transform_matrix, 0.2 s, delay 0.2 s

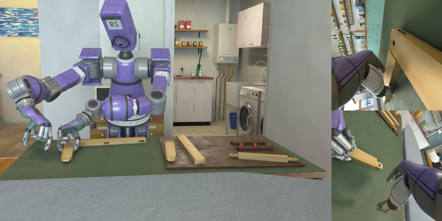R 676 -292 927, 24 -17 -96, 27 96 -10, 42, tips 15 8 124, 15 86 125, 6 43 74, -10 40 66. L 556 -213 875, 75 10 -65, -14 99 0, 20, tips 15 -20 124, 15 -66 125, 7 -44 71, -10 -40 62. Base. Camera 1775 82 1243, -98 8 -17, 8 100 1
right matrix: -0.933 0.270 0.237 0.676 0.235 0.958 -0.165 -0.292 -0.272 -0.099 -0.957 0.927; gripper: 0.042; thumb: 0.015 0.008 0.124; index: 0.015 0.086 0.125; middle: 0.006 0.043 0.074; ring: -0.010 0.040 0.066
left matrix: -0.649 -0.137 0.749 0.556 -0.088 0.991 0.105 -0.213 -0.756 0.002 -0.655 0.875; gripper: 0.020; thumb: 0.015 -0.020 0.124; index: 0.015 -0.066 0.125; middle: 0.007 -0.044 0.071; ring: -0.010 -0.040 0.062
base: 0.000 0.000 0.000

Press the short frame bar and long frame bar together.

right matrix: -0.933 0.263 0.247 0.672 0.227 0.960 -0.164 -0.301 -0.280 -0.097 -0.955 0.926; index: 0.016 0.086 0.125; middle: 0.006 0.043 0.075
left matrix: -0.649 -0.137 0.749 0.559 -0.089 0.991 0.104 -0.213 -0.756 0.001 -0.655 0.875; gripper: 0.005; thumb: 0.019 -0.062 0.107; index: 0.023 -0.026 0.104; middle: 0.007 -0.044 0.067; ring: -0.010 -0.041 0.058
